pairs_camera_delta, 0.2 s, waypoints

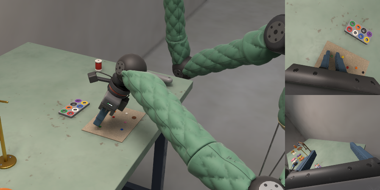R -83 -459 1426, -93 29 -22, -31 -34 89, 110. L -134 75 1166, -49 71 50, 17 -49 86, 18. Camera 683, 5 -87 -50

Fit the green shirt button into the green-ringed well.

R: position x=+0 y=-1 z=+0 rotation rx=+0.0 ry=-0.1 rz=+0.1 | L: position x=-1 y=+8 z=+6 rotation rx=+0.1 ry=-1.0 rz=-0.4
